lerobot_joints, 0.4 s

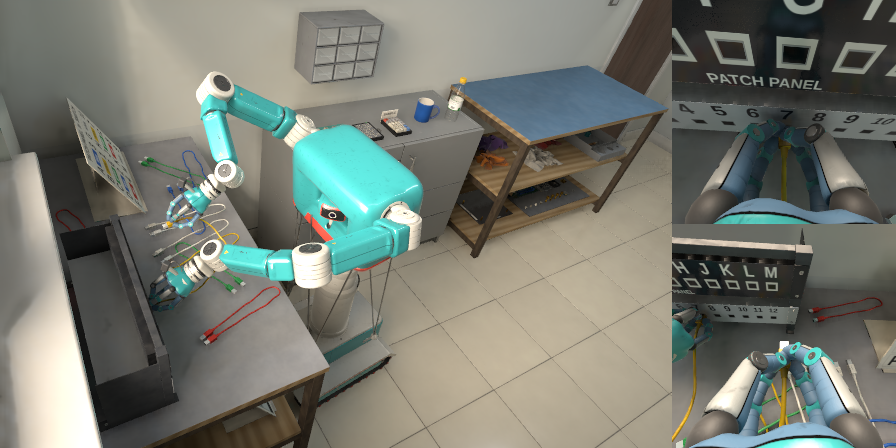R joints 121 51 -107 117 53 -71 -117, 568 -152 181, 80 -11 -59, -49 -69 -54, 1, tips 0 1 120, 7 0 123, 0 16 122, -15 0 121. L joints 99 24 -98 71 35 -51 -126, 707 26 82, 86 -9 -50, 31 -70 65, 2, tips 0 1 119, 6 0 123, 0 -14 122, -16 0 122. Torso joints 293. Base. Camera 922 905 1164, -52 -55 -66, -80 58 14
{"right_j1.pos": 120.6, "right_j2.pos": 51.2, "right_j3.pos": -106.7, "right_j4.pos": 116.6, "right_j5.pos": 52.5, "right_j6.pos": -71.4, "right_j7.pos": -117.4, "right_grip.pos": 1, "right_thumb_x.pos": 0.0, "right_thumb_y.pos": 1.2, "right_thumb_z.pos": 120.4, "right_index_x.pos": 6.7, "right_index_y.pos": 0.0, "right_index_z.pos": 122.9, "right_middle_x.pos": 0.0, "right_middle_y.pos": 15.7, "right_middle_z.pos": 121.8, "right_ring_x.pos": -15.1, "right_ring_y.pos": 0.0, "right_ring_z.pos": 121.5, "left_j1.pos": 98.9, "left_j2.pos": 24.3, "left_j3.pos": -98.5, "left_j4.pos": 70.9, "left_j5.pos": 35.4, "left_j6.pos": -51.5, "left_j7.pos": -126.3, "left_grip.pos": 2, "left_thumb_x.pos": 0.0, "left_thumb_y.pos": 1.4, "left_thumb_z.pos": 119.4, "left_index_x.pos": 5.9, "left_index_y.pos": 0.0, "left_index_z.pos": 122.5, "left_middle_x.pos": 0.0, "left_middle_y.pos": -14.4, "left_middle_z.pos": 121.6, "left_ring_x.pos": -16.3, "left_ring_y.pos": 0.0, "left_ring_z.pos": 121.9, "t1.pos": 292.5, "forward.pos": 0.0, "left.pos": 0.0, "turn_left.pos": 0.0}

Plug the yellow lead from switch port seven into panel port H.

{"right_j1.pos": 120.4, "right_j2.pos": 51.1, "right_j3.pos": -106.7, "right_j4.pos": 116.2, "right_j5.pos": 52.6, "right_j6.pos": -71.0, "right_j7.pos": -117.6, "right_grip.pos": 0, "right_thumb_x.pos": 0.0, "right_thumb_y.pos": 23.3, "right_thumb_z.pos": 100.8, "right_index_x.pos": -28.4, "right_index_y.pos": 0.0, "right_index_z.pos": 88.1, "right_middle_x.pos": 0.0, "right_middle_y.pos": -18.0, "right_middle_z.pos": 95.0, "right_ring_x.pos": 18.1, "right_ring_y.pos": 0.0, "right_ring_z.pos": 94.8, "left_j1.pos": 98.4, "left_j2.pos": 22.6, "left_j3.pos": -98.5, "left_j4.pos": 66.4, "left_j5.pos": 36.1, "left_j6.pos": -49.2, "left_j7.pos": -128.0, "left_grip.pos": 0, "left_thumb_x.pos": 0.0, "left_thumb_y.pos": -18.2, "left_thumb_z.pos": 102.7, "left_index_x.pos": -29.0, "left_index_y.pos": 0.0, "left_index_z.pos": 88.6, "left_middle_x.pos": 0.0, "left_middle_y.pos": 18.6, "left_middle_z.pos": 94.7, "left_ring_x.pos": 17.8, "left_ring_y.pos": 0.0, "left_ring_z.pos": 95.0, "t1.pos": 292.4, "forward.pos": 0.0, "left.pos": 0.0, "turn_left.pos": 0.0}
